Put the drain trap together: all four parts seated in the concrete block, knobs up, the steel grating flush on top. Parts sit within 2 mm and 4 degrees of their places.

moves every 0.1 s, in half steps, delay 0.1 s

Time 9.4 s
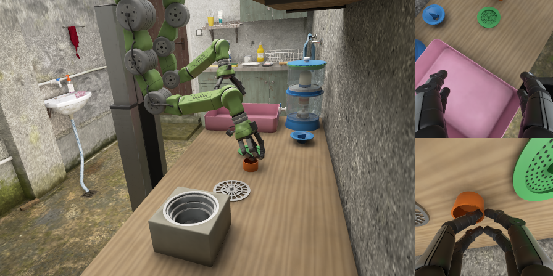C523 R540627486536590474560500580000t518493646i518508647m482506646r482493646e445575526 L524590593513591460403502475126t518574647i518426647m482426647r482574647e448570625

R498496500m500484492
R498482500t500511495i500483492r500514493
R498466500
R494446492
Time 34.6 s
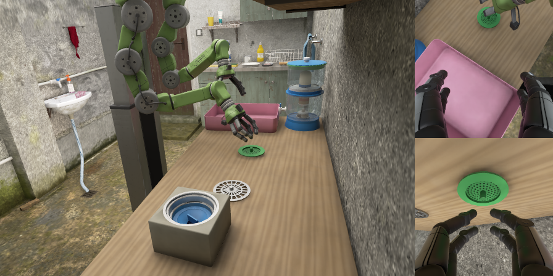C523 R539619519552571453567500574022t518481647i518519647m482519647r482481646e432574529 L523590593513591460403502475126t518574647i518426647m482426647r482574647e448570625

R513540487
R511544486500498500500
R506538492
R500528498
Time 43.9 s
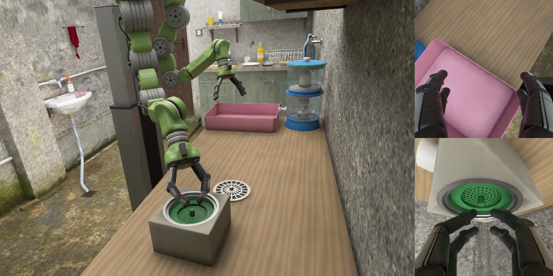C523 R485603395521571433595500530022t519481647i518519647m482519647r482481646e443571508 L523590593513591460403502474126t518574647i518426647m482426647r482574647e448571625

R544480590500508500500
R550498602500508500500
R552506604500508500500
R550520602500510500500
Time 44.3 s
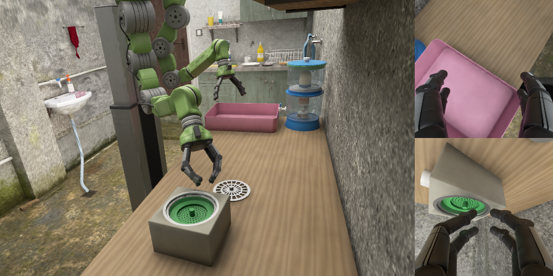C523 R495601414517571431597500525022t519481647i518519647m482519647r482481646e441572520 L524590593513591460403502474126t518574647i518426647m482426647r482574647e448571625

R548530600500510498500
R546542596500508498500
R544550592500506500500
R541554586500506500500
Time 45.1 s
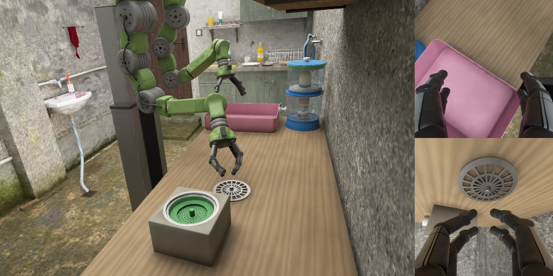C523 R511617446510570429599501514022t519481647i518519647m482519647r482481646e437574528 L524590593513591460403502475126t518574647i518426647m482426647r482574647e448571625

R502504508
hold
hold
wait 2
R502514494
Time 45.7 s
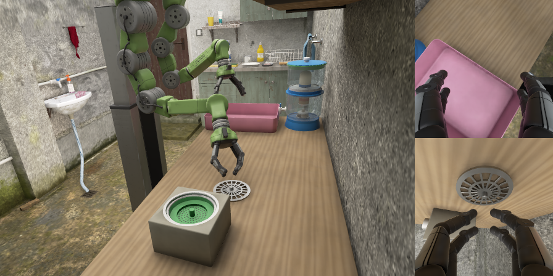C523 R511618447510570430599500515022t519481647i518519647m482519647r482481646e437574528 L524590593513591460403502475126t518574647i518426647m482426647r482574647e448571625

R505528486502500498500
R505540482
R503542484
R500540492
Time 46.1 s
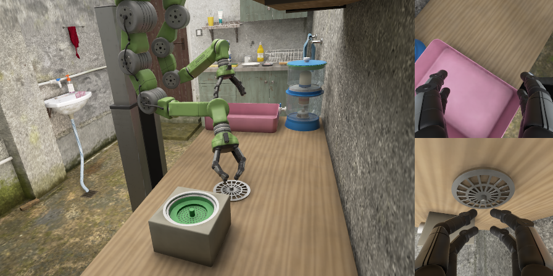C523 R512624444510571430599500514022t519481647i518519647m482519647r482481646e439575527 L524590593513591460403502475126t518574647i518426647m482426647r482574647e448571625

R500528498
R498514502
hold
R498500502
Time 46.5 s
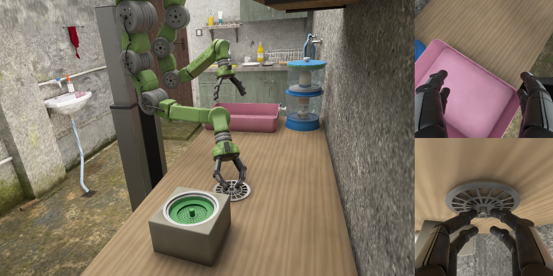C523 R512629444511571430599499515022t519481647i518519647m482519647r482481646e440575526 L524590593513591460403502475126t518574647i518426647m482426647r482574647e448571625

Rt500503500i500497500m500497500r500502500
Rt500506500i500495500m500495500r500504500
Ri500495500
Rt500506500i500499500m500495500r500504501
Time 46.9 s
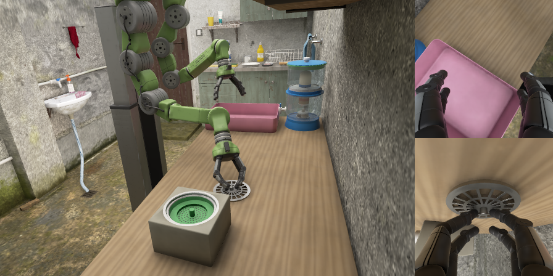C523 R512629444511571430599499515017t519485647i518518647m482515647r482484646e440575526 L523590593513591460403502475126t518574647i518426647m482426647r482574647e448571625

Rt500506499m500495500r500504500
Rt500501499m500495500r500505500
Rm500495500r500506500
Rm500495500
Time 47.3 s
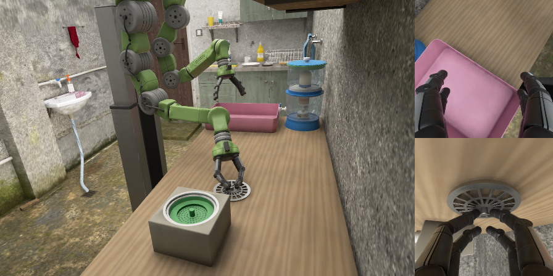C523 R512629444511571430599499515017t518486647i518518647m482510647r482489647e440575526 L523590593513591460403502475126t518574647i518426647m482426647r482574647e448571625

Rm500495500r500505500
Ri500498499m500498500
Rt500507497i500488495m500491495r500509495
Rt500514494i500479491m500482490r500518490
Rt500519491i500472486m500476485r500524485
Rt500514495i500479492m500484492r500516492
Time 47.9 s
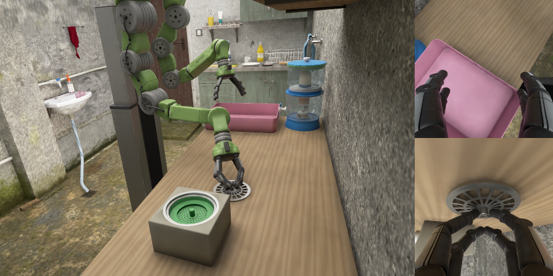C523 R512629444511571430599499514017t518486647i518518647m482505646r482494646e440575526 L523590593513591460403502475126t518574647i518426647m482426647r482574647e448571625

Rt500509497i500486495m500491496r500509496
hold
Rt500511495i500483493m500488494r500512494
R500496500
R500484500t500510496i500484494m500490495r500511495
R498468498t500509497i500486495m500491496r500509496
R498444496t500510496i500484494m500490495r500511495
R492432494t500503499i500495498m500489495
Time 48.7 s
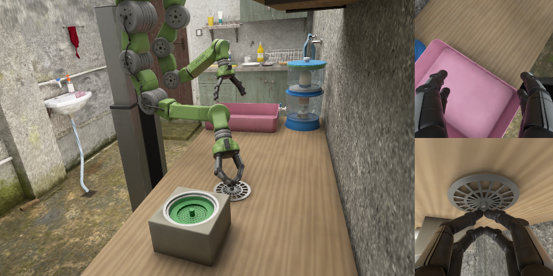C523 R512624443511571430599499515000t518493644i518507643m482505646r482494646e439574527 L524590593513591460403502475126t518574647i518426647m482426647r482574647e448571625

R487420479t500504499i500494498m500486494r500514494
R479416465t500499503i500502504m500499501r500502501
R470418451t500500502
R464424438t500501501i500500502
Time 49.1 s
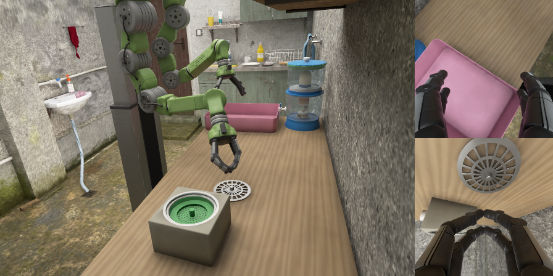C523 R508607437511571430599499515000t518493646i518508646m482507647r482493647e440573526 L524590593513591460403502475126t518574647i518426647m482426647r482574647e448571625

R457444424t500503500i500496500
R466472441t500506498i500491496m500488495r500512495
R483492473t500512494i500481490m500479489r500521489
Rt500514493i500480489m500477488r500523488
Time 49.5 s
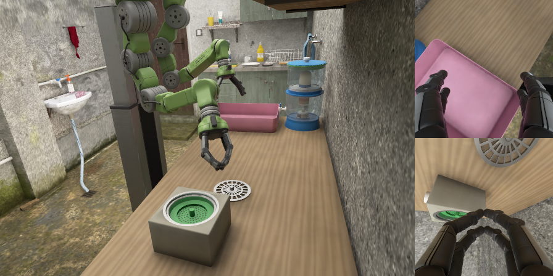C523 R502600426511571431599499515000t518495646i518506646m482506647r482495647e442571522 L523590593513591460403502475126t518574647i518426647m482426647r482574647e448571625

Rt500506497i500490496m500487494r500512494
Rt500501499i500497499m500494497r500506497
R504508512t500497499i500501499m500499498r500500498
R511520526t500490500i500509500m500509499r500492499
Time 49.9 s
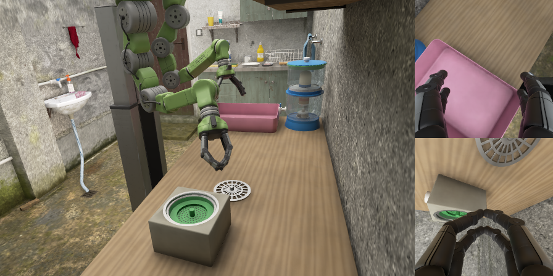C523 R502600426511571430599499515000t518493646i518506646m482506647r482494647e442572523 L524590593513591460403502475126t518574647i518426647m482426647r482574647e448571625

R520540549t500487501i500513501m500514500r500486500
R527554565t500489501i500512501m500514500
R531560573m500509501
R529558571m500503500
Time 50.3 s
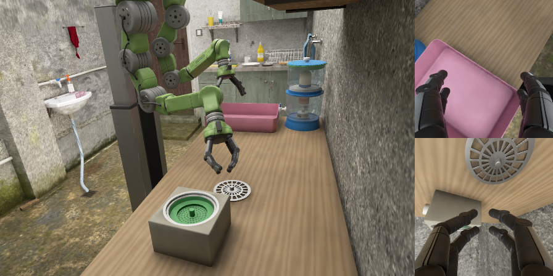C523 R508611438510571430599500514022t518481647i518519647m482519646r482481647e439573527 L524590593513591460403502474126t518574647i518426647m482426647r482574647e448571625

R522546557
R514532539500500500500
R507516518
Rt500501500i500499500m500499500r500501500
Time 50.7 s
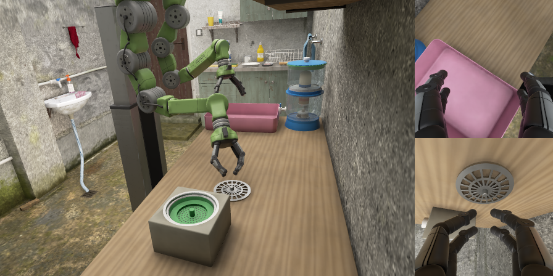C523 R511618447510571430599500514024t518480646i518520647m482520646r482480647e438574528 L524590593513591460403502475126t518574647i518426647m482426647r482574647e448571625

hold
hold
hold
R500512496
R502528488
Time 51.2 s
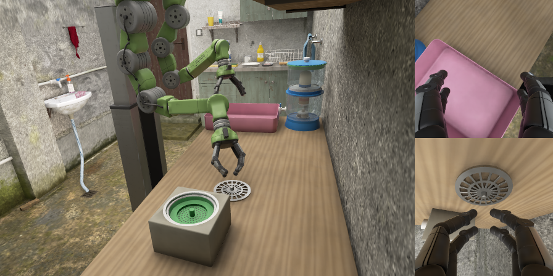C523 R512619446510571430599500514022t518481646i518519647m482519646r482481647e438574528 L524590593513591460403502475126t518574647i518426647m482426647r482574647e448571625

R503540486
R503542486500498500500
R500538494
R500526498
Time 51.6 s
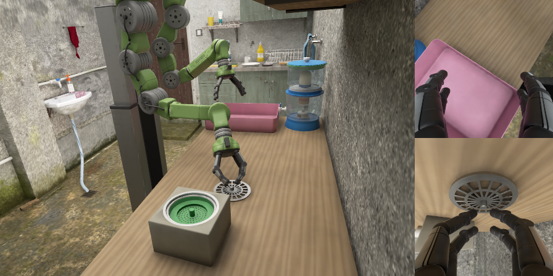C523 R512627444510571430599500515022t518481646i518519647m482519646r482481647e440574526 L524590593513591460403502475126t518574647i518426647m482426647r482574647e448571625

R498514502
hold
hold
Rt500502500i500497500m500498500r500504500
Rt500505500i500495500m500495500r500506500
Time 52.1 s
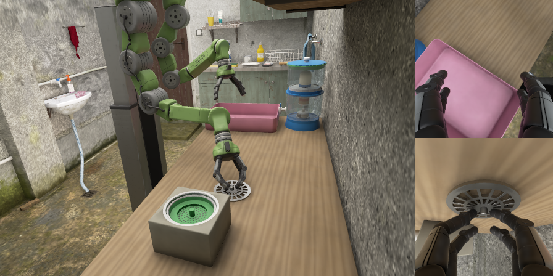C523 R512629444511571430599500515022t518481646i518519647m482519646r482481647e440575526 L524590593513591460403502475126t518574647i518426647m482426647r482574647e448571625

hold
Rt500505500i500495500m500495500r500506500
Rt500505500i500495500m500495500r500506500
Rt500505500i500495500m500495500r500506500
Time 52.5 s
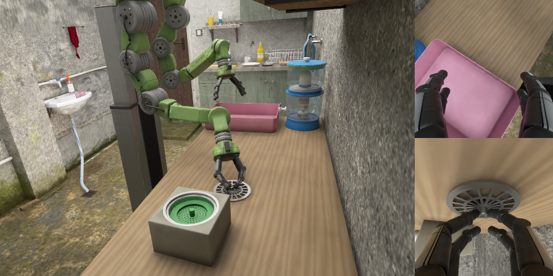C523 R512629444511571430599500515012t518486647i518514647m482514647r482487647e440575526 L524590593513591460403502475126t518574647i518426647m482426647r482574647e448571625

Rt500499500i500500499m500495500r500506500
Ri500500499m500495500r500506499
Rt500499499m500495500
Rt500502500m500497500r500501500
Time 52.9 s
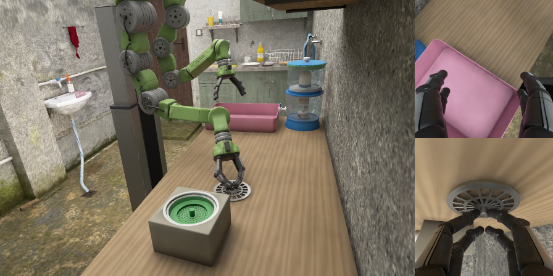C523 R512629444511571430599500515013t518486647i518514647m482508647r482494647e440575526 L524590593513591460403502475126t518574647i518426647m482426647r482574647e448571625

Rt500509497i500489496m500491495r500510495
Rt500515494i500480491m500482490r500519490
Rt500511495i500484494m500487493r500515492
Rt500508496i500488495m500490495r500512494
hold
Rt500508497r500511495
hold
R500496502
R500484502
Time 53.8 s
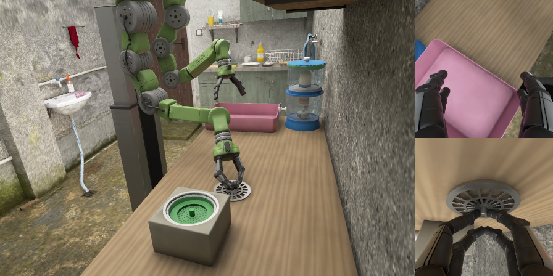C523 R512629444511571430599500515009t518488647i518512646m482507646r482495646e440575526 L524590593513591460403502475126t518574647i518426647m482426647r482574647e448571625

R498468500
R496444496t500509496i500487495m500489495r500513494
R492428492t500511495i500484493m500486493r500515492
R487416479t500513494i500482492m500483492r500518491
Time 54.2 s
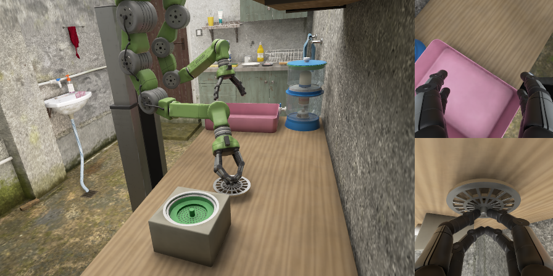C523 R512620443511571430599500515009t519488647i518512646m482507646r482496646e439574527 L524590593513591460403502475126t518574647i518426647m482426647r482574647e448571625

R477414467t500515493i500480490m500481490r500520489
R470416453t500516492i500477489m500479488r500522487
R464422440t500518491i500475487m500476486r500524485
R457444426
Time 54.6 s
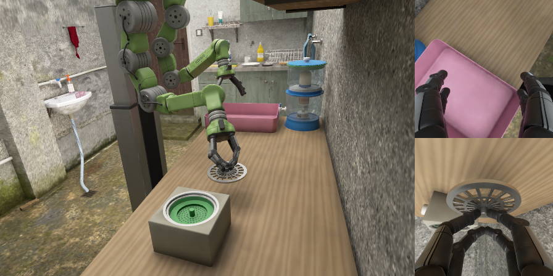C523 R507603434511571430599500515008t519489646i518512646m482506646r482496646e440572525 L524590593513591460403502475126t518574647i518426647m482426647r482574647e448571625

R449464414m500477487r500524486
R446484408
R446490408498502500500
R444494408
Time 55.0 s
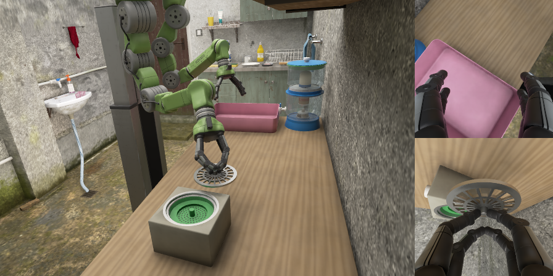C523 R496599415511571430599500515008t519489646i518512646m482506646r482496646e443570518 L524590593513591460403502475126t518574647i518426647m482426647r482574647e448571625

R446494410
R447494416
R453494424
R464494442
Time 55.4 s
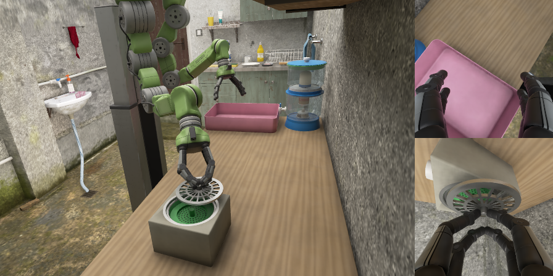C523 R486598397511571430599500515008t519489646i518512646m482506646r482496646e445569509 L524590593513591460403502475126t518574647i518426647m482426647r482574647e448571625

R475496463
R489496484
R496496498
hold
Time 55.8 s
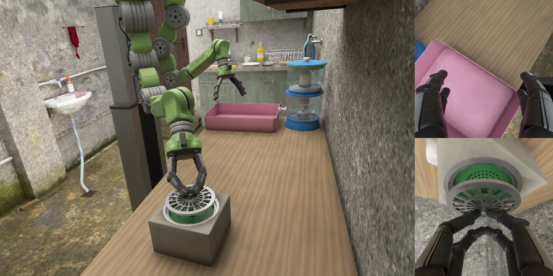C523 R483598391510571430599500515008t519489646i518512646m482506646r482496646e446568505 L524590593513591460403502475126t518574647i518426647m482426647r482574647e448571625

hold
hold
hold
hold
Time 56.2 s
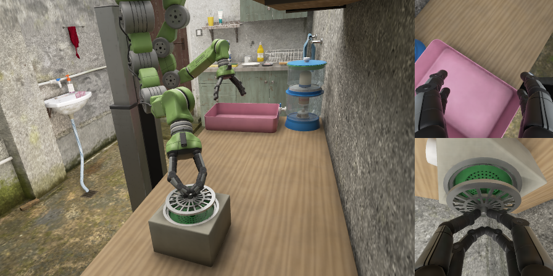C523 R483599392510571430599500515008t519489646i518512646m482506646r482496646e446568505 L524590593513591460403502475126t518574647i518426647m482426647r482574647e448571625

R498494504
hold
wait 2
R498506504
R498518504
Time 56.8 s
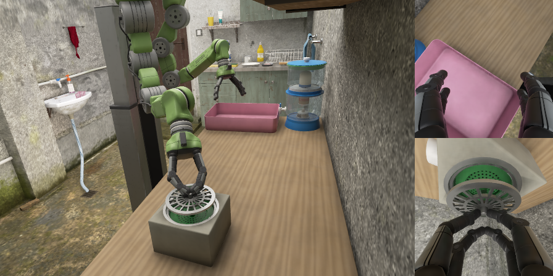C523 R483598392510571430599500515008t519489646i518512646m482506646r482496646e445568505 L524590593513591460403502475126t518574647i518426647m482426647r482574647e448571625

R498524504
R498522502
R498518504
R498516504t499513494i501481491m500482491r500518490
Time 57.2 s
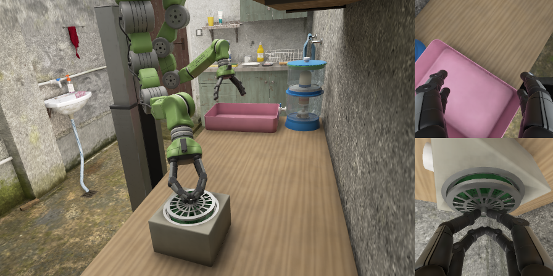C523 R482604392510571430599500515008t519489646i518512646m482506646r482496646e445569506 L524590593513591460403502475126t518574647i518426647m482426647r482574647e448571625

R498508504t500505498i500493497m500494497r500506497
Rt500499500i500501500m500501500r500499500
Ri500501500m500501500r500499500
Rt500498500i500501500m500502500r500499500
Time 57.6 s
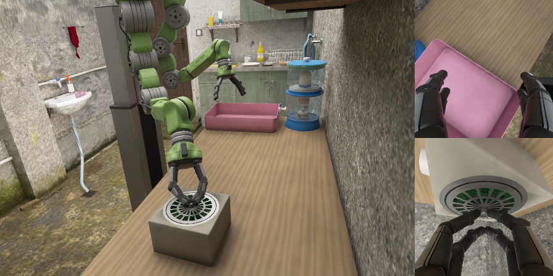C523 R482605392510570430599500515012t519487647i518515647m482509646r482494646e445569506 L524590593513591460403502475126t518574647i518426647m482426647r482574647e448571625

Rt500498500i500502500m500502500r500498500
Rt500494500i500505500m500507500r500493500
Ri500507500m500509500r500488500
Rt500497500i500504500
Rt500499500i500501500
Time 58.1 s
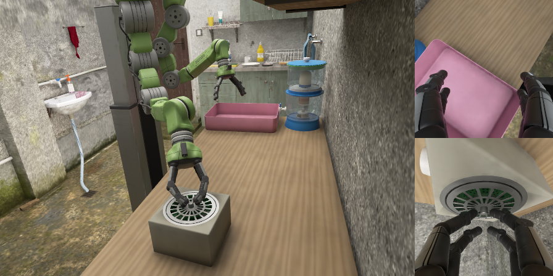C523 R482605392510571430599500515023t519481647i518520647m482516646r482485646e445569506 L524590593513591460403502475126t518574647i518426647m482426647r482574647e448571625

hold
Rm500501501
Rr500499500
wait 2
R500482502t500494500i500505500m500506500r500494500
R500464502t500489500i500511500m500511500r500489500
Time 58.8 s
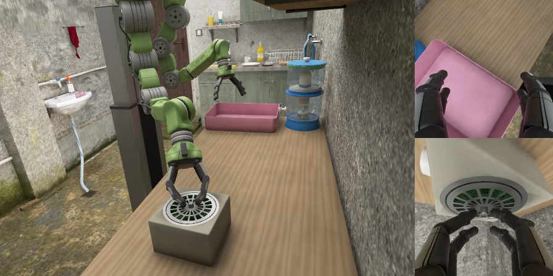C523 R482605392510571430599500515024t519480647i518520647m482519647r482481646e445569506 L524590593513591460403502475126t518574647i518426647m482426647r482574647e448571625

R498442510t500484500i500516500m500516500r500484500
R495430524t500486500i500514500m500515500r500485500
R490426550
R487426572i500505500e486504541
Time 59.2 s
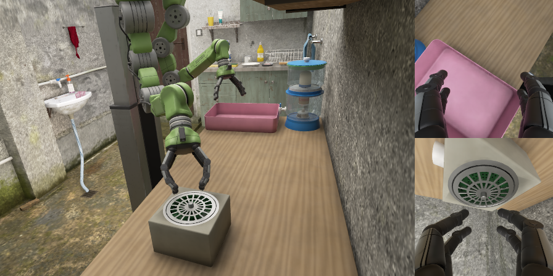C523 R482592396511570430599500515056t519463647i518535647m482536647r482464646e444568508 L524590593513591460403502475126t518574647i518426647m482426647r482574647e448571625

R487432582e484506547
R487438580
R489454562
R492470542
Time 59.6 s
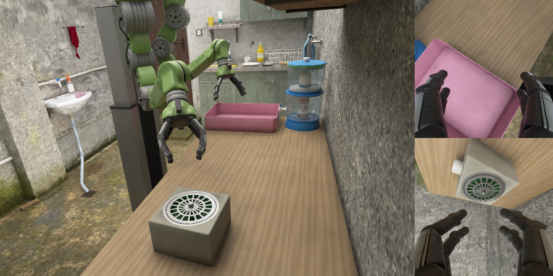C523 R479580412511570430599500515060t519462647i518538647m482538647r482462646e441568518 L523590593513591460403502475126t518574647i518426647m482426647r482574647e449571625

R497486520
hold
R498500502
hold
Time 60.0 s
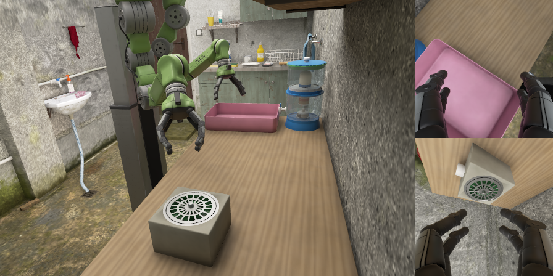C523 R479578414510571430599500515060t519462647i518538647m482538647r482462646e440568519 L524590593513591460403502475126t518574647i518426647m482426647r482574647e449571625

hold
hold
hold
hold
